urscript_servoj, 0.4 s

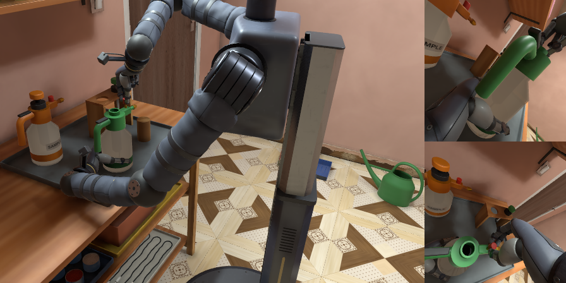R joints 103 23 -110 119 -110 101 -39, 463 -110 1055, 0 -1 -100, 69 -73 1, 9, tips 15 35 124, 24 58 125, 6 59 125, -10 42 56, -22 42 51. L joints 30 8 -37 49 117 -70 -32, 470 -60 877, -62 -76 -21, -75 65 -14, 95, tips 15 3 125, 21 -112 119, 4 -102 127, -12 -103 123, -28 -105 101. Torso joints 781. Base. Camera -32 962 1558, 16 -86 -49, -97 -21 6
servoj([1.8039, 0.4089, -1.9184, 2.0744, -1.9112, 1.7568, -0.6804]) # right
rq_move(232) # right
set_thumb([0.015, 0.035, 0.124]) # right
set_index([0.024, 0.058, 0.125]) # right
set_middle([0.006, 0.059, 0.125]) # right
set_ring([-0.010, 0.042, 0.056]) # right
set_little([-0.022, 0.042, 0.051]) # right
servoj([0.5199, 0.1367, -0.6463, 0.8524, 2.0367, -1.2200, -0.5622]) # left
rq_move(3) # left
set_thumb([0.015, 0.003, 0.125]) # left
set_index([0.021, -0.112, 0.119]) # left
set_middle([0.004, -0.102, 0.127]) # left
set_ring([-0.012, -0.103, 0.123]) # left
set_little([-0.028, -0.105, 0.101]) # left
set_torso([0.781])
set_base([0.000, 0.000, 0.0000])

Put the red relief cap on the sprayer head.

servoj([1.7998, 0.4075, -1.9211, 2.0726, -1.9169, 1.7529, -0.6788]) # right
rq_move(255) # right
set_thumb([0.015, 0.047, 0.120]) # right
set_index([0.023, 0.051, 0.123]) # right
set_middle([0.006, 0.054, 0.123]) # right
servoj([0.5202, 0.1370, -0.6468, 0.8530, 2.0348, -1.2188, -0.5646]) # left
rq_move(43) # left
set_thumb([0.013, -0.030, 0.126]) # left
set_index([0.021, -0.104, 0.122]) # left
set_middle([0.004, -0.077, 0.125]) # left
set_ring([-0.011, -0.097, 0.124]) # left
set_base([0.000, 0.000, 0.0004])
